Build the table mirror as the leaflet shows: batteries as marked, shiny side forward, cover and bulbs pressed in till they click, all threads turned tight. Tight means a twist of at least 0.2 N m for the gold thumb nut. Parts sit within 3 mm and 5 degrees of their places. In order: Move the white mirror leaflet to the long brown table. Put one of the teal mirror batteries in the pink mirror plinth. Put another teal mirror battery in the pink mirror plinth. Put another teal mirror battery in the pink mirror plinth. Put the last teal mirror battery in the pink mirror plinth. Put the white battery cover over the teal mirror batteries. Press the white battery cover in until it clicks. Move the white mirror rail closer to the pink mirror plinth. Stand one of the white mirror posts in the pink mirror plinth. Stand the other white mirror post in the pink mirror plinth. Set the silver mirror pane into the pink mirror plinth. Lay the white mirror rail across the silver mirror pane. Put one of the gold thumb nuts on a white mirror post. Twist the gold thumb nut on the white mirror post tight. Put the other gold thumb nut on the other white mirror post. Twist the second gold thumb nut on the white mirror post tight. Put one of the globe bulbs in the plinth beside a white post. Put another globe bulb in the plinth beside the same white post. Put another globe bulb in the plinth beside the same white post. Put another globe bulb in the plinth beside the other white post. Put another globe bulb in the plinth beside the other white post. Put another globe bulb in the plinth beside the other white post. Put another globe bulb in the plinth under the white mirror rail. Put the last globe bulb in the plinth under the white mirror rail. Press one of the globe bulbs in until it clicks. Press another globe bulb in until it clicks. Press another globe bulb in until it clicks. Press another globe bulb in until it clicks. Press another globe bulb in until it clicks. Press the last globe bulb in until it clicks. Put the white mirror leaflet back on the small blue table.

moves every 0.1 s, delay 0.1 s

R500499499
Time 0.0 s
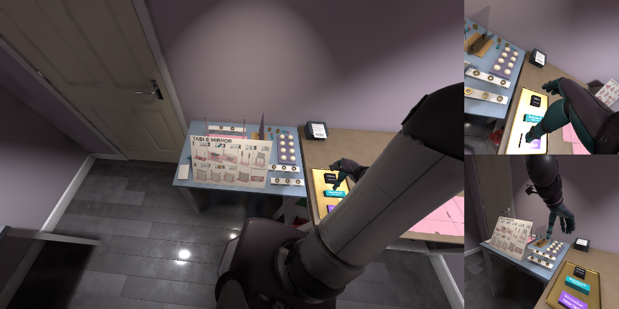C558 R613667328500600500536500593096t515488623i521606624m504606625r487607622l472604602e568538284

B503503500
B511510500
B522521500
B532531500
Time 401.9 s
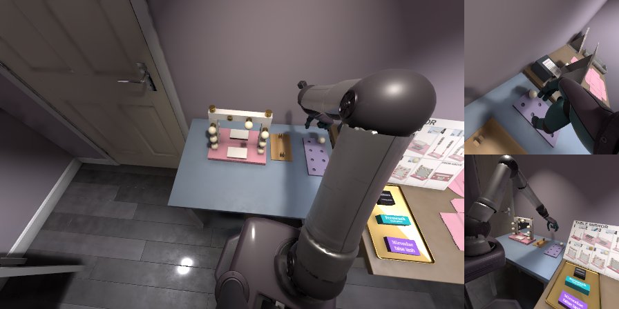C558 R598648382502600501597498523043t515518624i523577626m506576626r490540566l479539560e559549303

R551542516473489494500
R538541510478491495500e517551538
R525537503486494496500
R513527499493496497500
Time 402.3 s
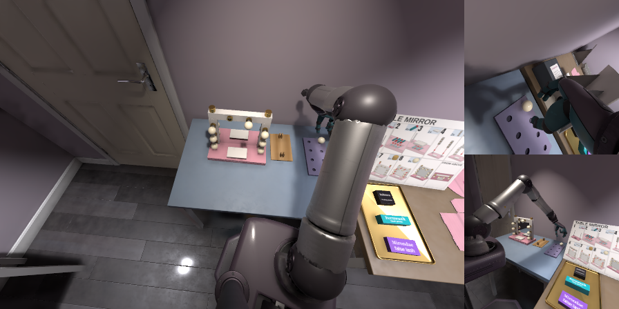C558 R615662386510595472594501535043t515518624i523577626m506576626r490540566l479539560e566565317

R505515498
R502506498
R501501499
hold
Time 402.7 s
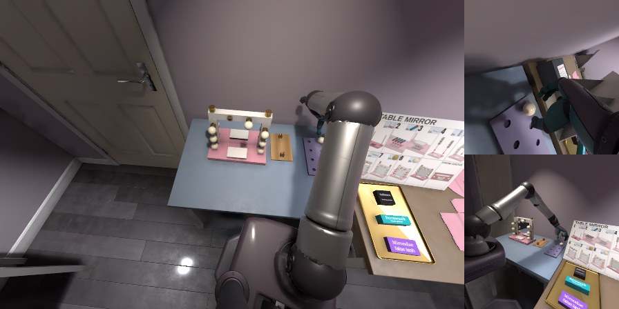C558 R617667386512594468593500537043t515518624i523577626m506576626r490540566l479539560e567568318

hold
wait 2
R501507497500501500500
R501515495
R502522494
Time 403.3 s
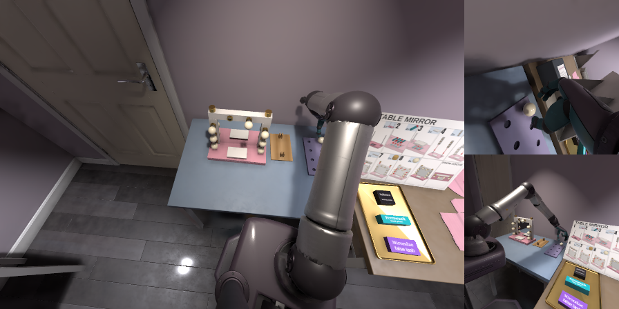C558 R617668386512594468593500537043t515518624i523577626m506576626r490540566l479539560e567569319

R502523494
R501519495
R501514496t500504501i500494500m500495500
R501508497
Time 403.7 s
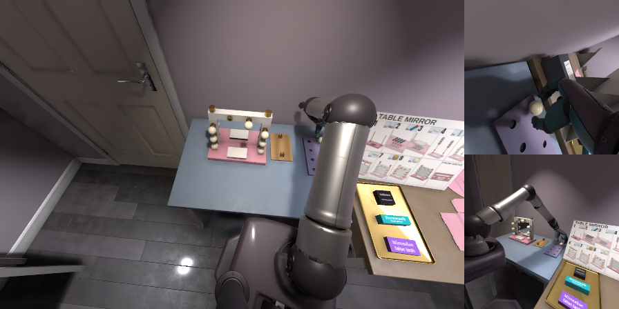C558 R617676385512594468593500536043t515518624i523577626m506576626r490540566l479539560e567572321

R501505499t500504501i500493500m500494500
R501501499500500500500t500505500i500493500m500494500
R500500499t500506500i500493500m500494500
Rt500506500i500493500m500494500
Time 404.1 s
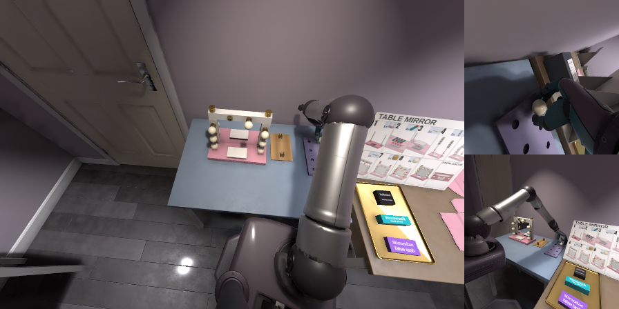C558 R618677384512594468593500536030t515523625i524568626m506569626r490540566l479539560e567573321

Rt500501499i500498499m500497499
Rt501511497i499493498m500496498r500500499l500500499
Rt502522493i499489496m500492496r500500497l501500497
Rt503529491i498486496m499489496
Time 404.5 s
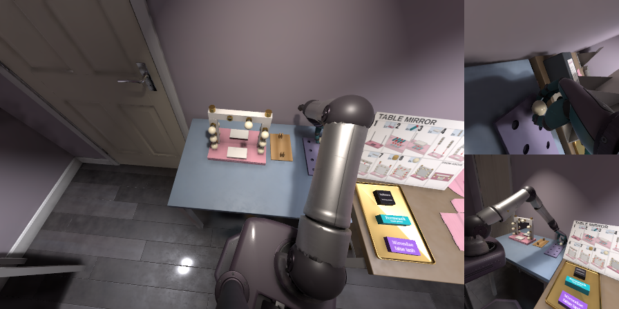C558 R618677384512594468593500536027t515524625i524566626m506566625r490540566l479539559e567573321

R501494499r500500497
R501485499m499488496r500500497l501500497
R499474499i498486495m500488495
R497466497501500500500r500500497e495480489
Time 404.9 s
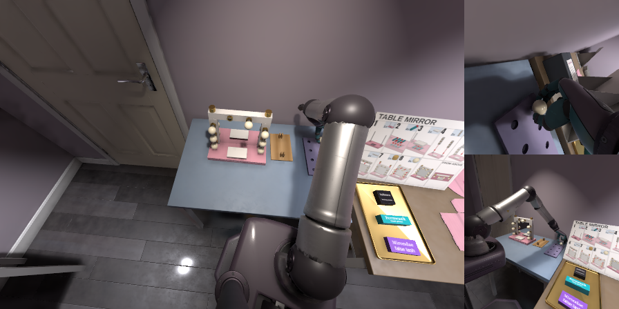C558 R618675384512594468593500537025t515526624i524565626m505566625r490540562l479539556e567570320

R487461491506502501500t502519495i498489497m500492497r500500497l500500498
R470459482513504502500i498490497l500500498
R453459473519507503500r500501497
R440462466522508503500l500501499
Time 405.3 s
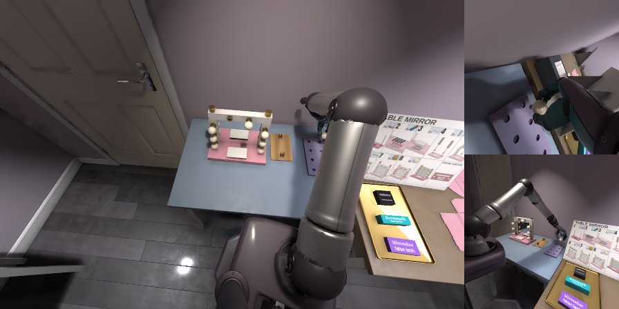C558 R614665382511596473594499535025t514525624i524565626m506566625r491540559l479539553e564562314

R433466463523509502500t503522494i498489497m500491497l500501499
R430472461522509501500t503525492i498487496m500490496r499501499e456458452
R428478461521509501500t503527491i498486495m500489495l500501499
R426483461520509501500r499501499
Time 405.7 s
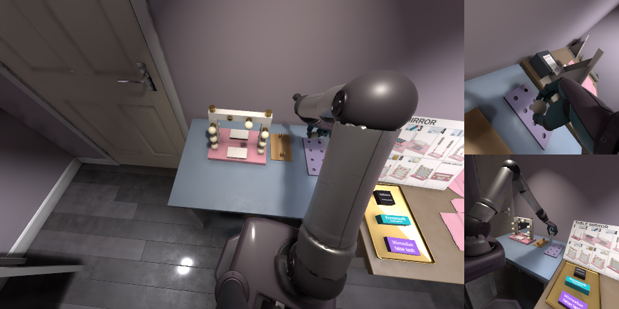C558 R590652371508600501597492523025t515525624i524565626m506566625r490541557l479540552e548541295

R425486462519510501500i498486496r500501499l500501499
R424488463519509500500m500489496r500502499
R423488465520509500500
R422489467521508501500
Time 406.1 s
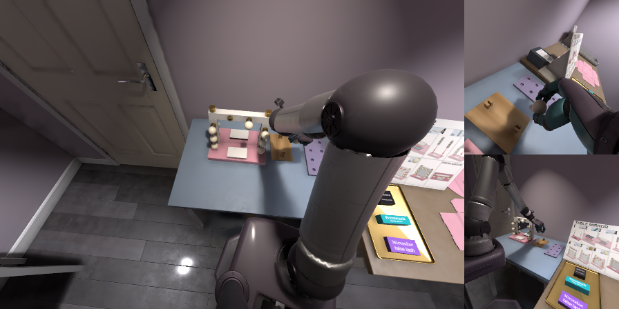C558 R565647360509597523599489511025t515526624i525565626m506566625r490543556l478541551e539535282

R421488470523507502500
R421487474525506502500
R420485479527505502500
R419483485530505502500e465507495
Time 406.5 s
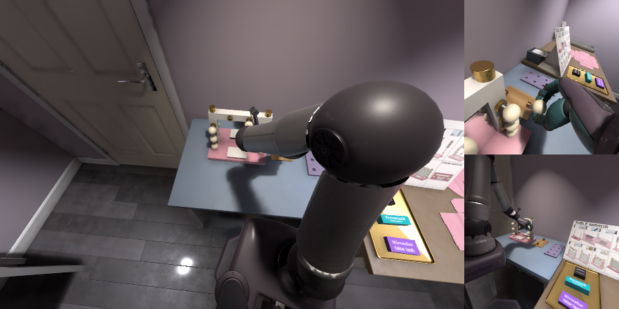C558 R539643351510588547599489500025t515526624i525565626m506566625r490543556l478541551e531534276

R420481494534504503500e458512500
R422480504537504504500e451518505
R428480515538503504500
R438482526537502504500
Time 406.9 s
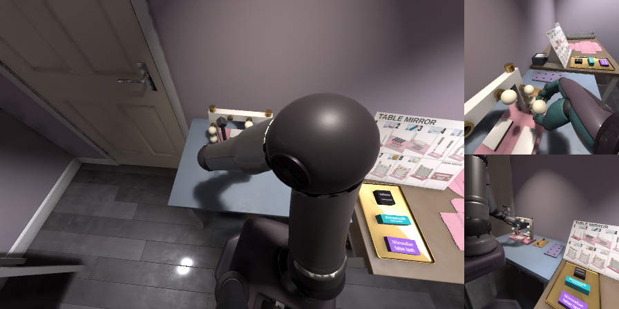C558 R513636351511564576599493491025t514526624i525565626m506566625r490543556l478541551e516539277

R454486533531501503500
R473490535521500502500
R488494528512499501500
R497497517
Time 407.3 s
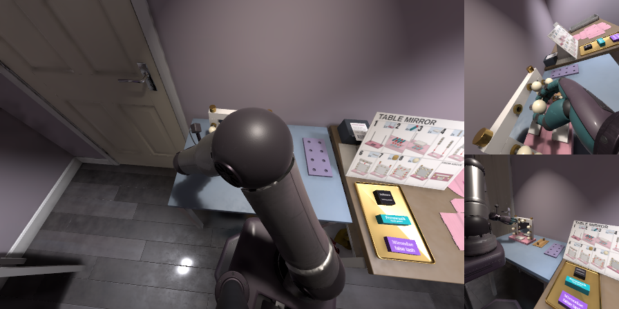C558 R498630362511537592599499489025t514526624i525565626m506566625r490543556l478541551e506546282

Rt504523493i497487496m500490496l500501500
R500499501t503519495i497489497m500492497
hold
hold
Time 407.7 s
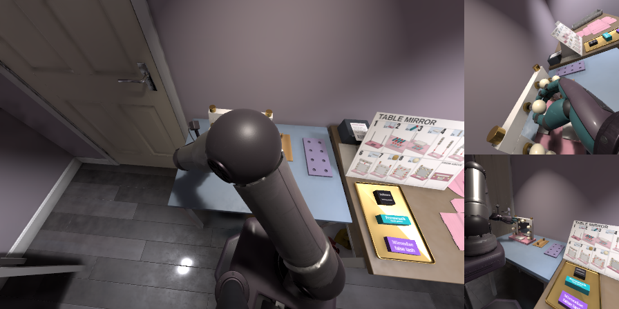C558 R498630365510534593599500489025t515525624i524565626m506566625r490543556l478542551e505547282

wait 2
R501500500t502521494
R502500502i499488496
R503500504t502522494m500491497
R503499505t502522493i498487496
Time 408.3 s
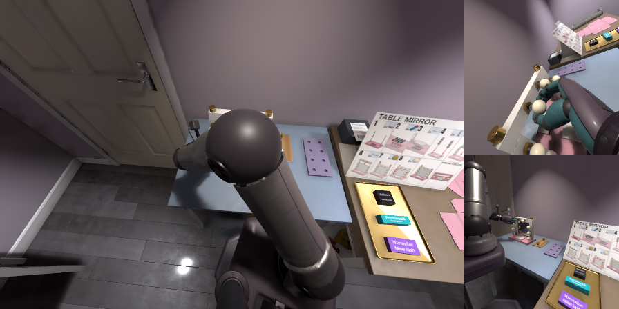C558 R498630366510534593599500490025t515525624i524565626m506566625r490543556l478542551e505547283

R502499505t502523493
R501499505
R501499505t503524493
R502499504i498487496m499490497
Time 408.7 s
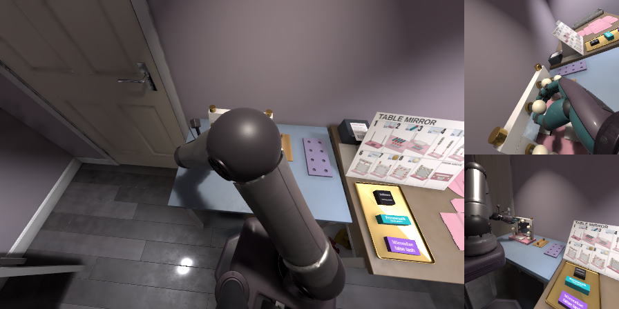C558 R498630368510534593599500490025t515525624i524565626m507566625r490543556l478542551e505548284

Rt503525492m499490496
R501500501
Rt503526492i498486496m500489496
hold
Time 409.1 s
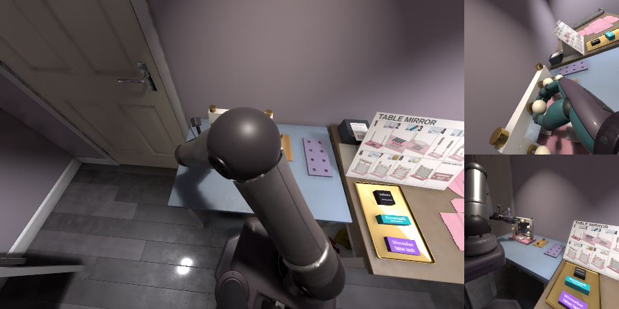C558 R498630369510534593599500490025t515525624i524565626m506566625r490543556l478542551e505548284

R501499499
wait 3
R501499499
hold
hold
Rt501513497i499493498m500494498
R501499500t501500500i500499500m500499500
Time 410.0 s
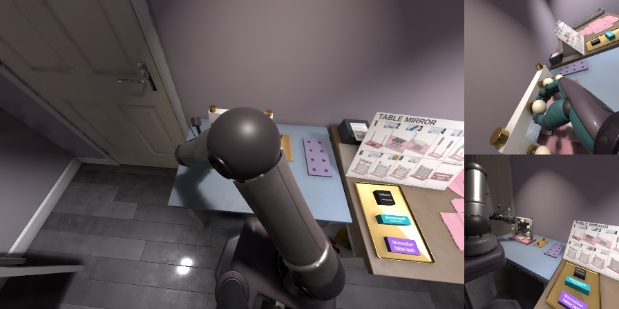C558 R498630369510534593599500490025t515525624i524565626m506566625r490543556l478542551e505548284

Rt500498500i500502500m500502500
Rt500496500i500504500m500504500
R501499500t500491500i500512500m500511500r500499502l500499501
Rt500489499i500514499m500513499r500496504l501497503
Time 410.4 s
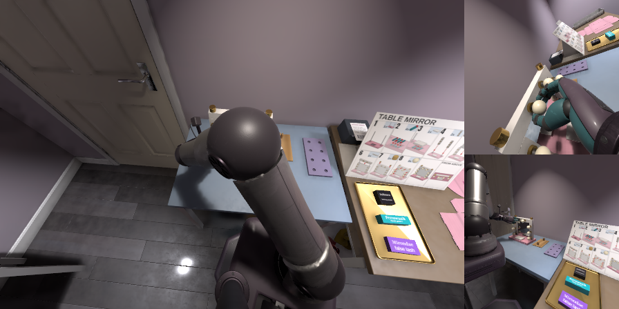C558 R498630369510534593599500490032t515522625i524568626m506569625r490543556l478542551e505548284

Rt500493500i500510500m500509500r500499505l501498506
Rt500498500i500503500r500499503l501499504
Rr500500506l500500502
R500497493r500499505l500500502
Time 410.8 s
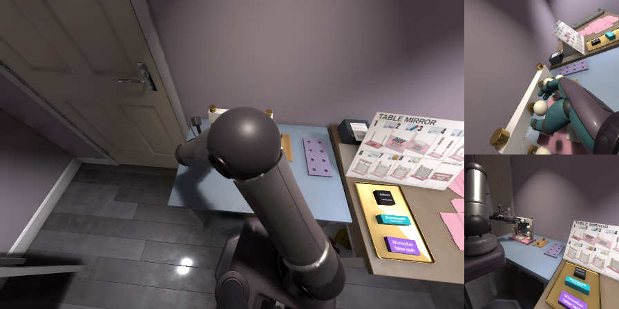C558 R498630369510534593599500490051t515513625i524580626m506580625r490541561l478540556e505548284

R499493481
R496489469498499500500t500489500i500511500m500511500r500500502
R494487462495497499500t500479500i500521500m500521500l500500502
R488489458487494496500
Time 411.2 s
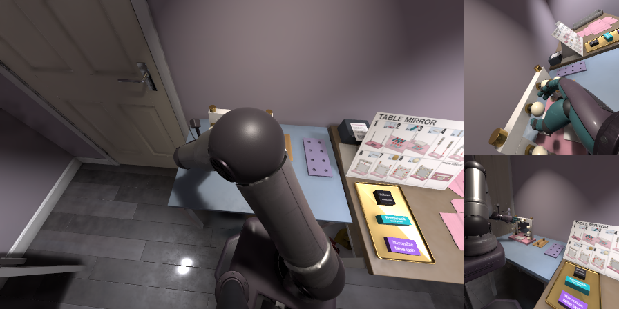C558 R498628363509535593600500490061t515509625i524585626m507585626r490540566l478540558e508544280

R481491456477489493500
R474494459469485489500l501500501
R470496466466481486500
R468498476466479483500
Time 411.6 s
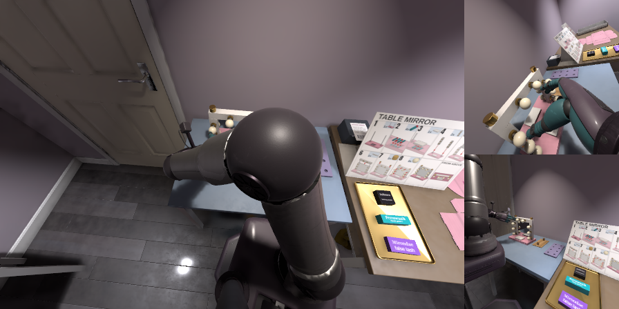C558 R491626349502558582599490504092t515493625i524600626m507600625r490540566l478540559e515538273

R467500486468477481500
R466502496471474479500e501500501
R464503504474470478500
R464506512477465478500l500499500
